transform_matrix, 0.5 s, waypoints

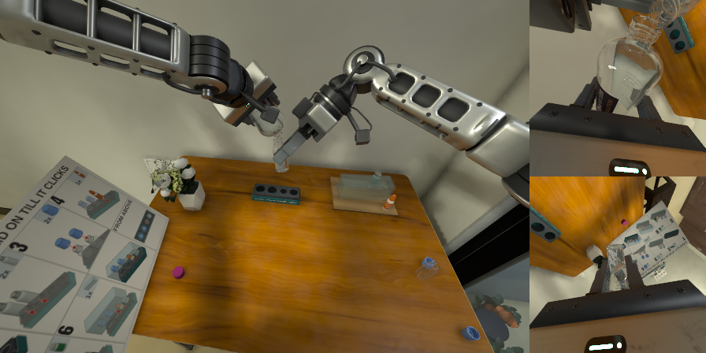R 466 -8 289, -26 65 -72, -91 9 41, 26. L 576 35 330, 67 -33 -66, -27 72 -64, 60. Base. Camera 121 5 568, 71 4 -70, 6 -100 0
right matrix: -0.331 -0.908 -0.258 0.466 -0.756 0.092 0.648 -0.008 -0.564 0.410 -0.717 0.289; gripper: 0.026
left matrix: -0.688 -0.274 0.672 0.576 -0.611 0.718 -0.332 0.035 -0.392 -0.639 -0.662 0.330; gripper: 0.060
base: 0.000 0.000 0.000

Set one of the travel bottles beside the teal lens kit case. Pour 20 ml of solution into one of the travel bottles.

right matrix: -0.331 -0.908 -0.258 0.466 -0.756 0.092 0.648 -0.008 -0.564 0.410 -0.717 0.290; gripper: 0.000
left matrix: -0.712 -0.319 0.625 0.576 -0.623 0.698 -0.353 0.035 -0.323 -0.641 -0.696 0.322; gripper: 0.050
